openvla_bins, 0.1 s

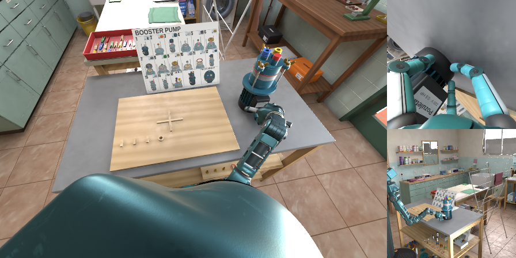R 306 -75 722, -9 -17 98, -81 58 3, 50, tips 0 -46 151, 5 3 151, -42 24 156. Base. Head 34 57. Camera 590, 0 -54 -84

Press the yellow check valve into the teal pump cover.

128 127 129 128 128 128 87 128 127 130 128 128 128 128 128 128 128 128 128 128 128
